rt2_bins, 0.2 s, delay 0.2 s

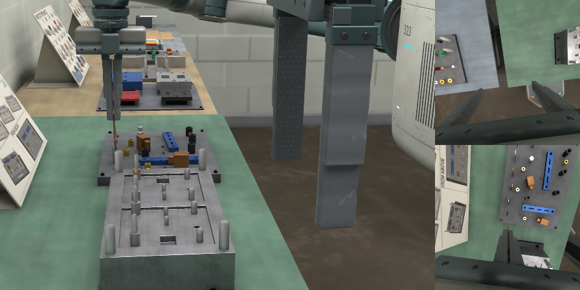R 621 -271 132, 0 0 -100, -100 1 0, 2. L 446 504 278, 0 0 -100, 0 -100 0, 128. Base. Camera 570 937 435, -12 -95 -29, -99 12 1

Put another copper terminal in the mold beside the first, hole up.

0 121 165 130 128 128 128 255 128 128 128 128 128 128 0 128 128 128
